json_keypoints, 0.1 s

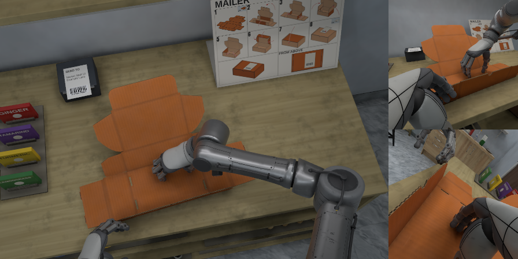R 590 -97 18, 2 1 -100, 1 100 1, 66, tips 12 10 134, 24 92 135, 6 92 135, -11 94 131. L 406 84 58, 6 -58 -81, -99 9 -13, 68, tips 12 -8 134, 25 -93 135, 6 -93 135, -11 -93 131. Base. Camera 162 -68 1298, 40 -8 -91, -20 -98 0
{"right": {"points": [587.4, -97.6, 138.1, 589.2, -139.8, 17.9, 590.1, -54.2, 18.4], "thumb": [12.0, 10.1, 133.8], "index": [24.5, 91.5, 135.2], "middle": [6.4, 92.3, 135.1], "ring": [-11.3, 94.1, 131.4]}, "left": {"points": [398.4, 154.0, 155.9, 361.9, 88.0, 52.6, 449.2, 80.5, 64.4], "thumb": [11.7, -8.4, 134.0], "index": [24.6, -92.9, 135.2], "middle": [6.1, -93.1, 135.3], "ring": [-10.9, -93.3, 131.4]}, "base": [0.0, 0.0, 0.000]}

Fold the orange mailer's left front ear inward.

{"right": {"points": [587.3, -99.2, 128.0, 588.5, -142.4, 7.9, 589.3, -55.2, 8.1], "thumb": [12.0, 10.0, 134.3], "index": [24.3, 91.7, 135.5], "middle": [6.1, 93.3, 135.6], "ring": [-11.2, 93.9, 131.4]}, "left": {"points": [401.0, 158.0, 134.1, 364.3, 92.0, 30.9, 452.0, 84.3, 42.8], "thumb": [11.2, -8.7, 133.9], "index": [24.7, -93.1, 135.2], "middle": [6.1, -93.2, 135.3], "ring": [-10.9, -93.4, 131.4]}, "base": [0.1, 0.0, -0.001]}
